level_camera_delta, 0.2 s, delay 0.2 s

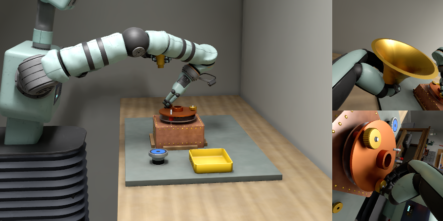R 3 380 1594, -55 74 39, -41 16 -90, 4, tips 11 34 101, 17 56 106, 5 44 104. L -25 284 1970, 9 31 -95, -100 1 -9, 28, tips 13 -18 104, 20 -59 105, 5 -60 105. Base. Camera 1363, 0 25 97, 100 1 0

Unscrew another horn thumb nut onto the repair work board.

R504504499499480499496t508537476i499470487m499481488 L502501500500500500485t502487497i499507499m500506498 B500500500
